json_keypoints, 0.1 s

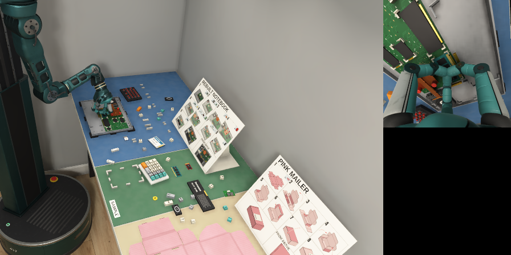R 237 288 13, 0 1 -100, -97 25 0, 0, tips 0 -7 134, 6 4 134, -6 3 134. Base. Camera 1068 -1002 1139, -20 77 -61, 93 35 14
{"arm": {"points": [236.2, 286.1, 132.8, 246.3, 285.1, 12.8, 226.9, 290.0, 12.8], "thumb": [0.0, -6.8, 133.9], "index": [6.4, 3.7, 133.9], "middle": [-6.0, 3.5, 134.1]}, "base": [0.0, 0.0, 0.000]}

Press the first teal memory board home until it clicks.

{"arm": {"points": [236.6, 285.7, 115.7, 256.1, 280.5, -4.4, 216.0, 290.8, -4.2], "thumb": [0.0, 11.6, 118.5], "index": [-19.3, -10.8, 107.5], "middle": [20.1, -11.3, 107.2]}, "base": [0.1, 0.0, 0.000]}
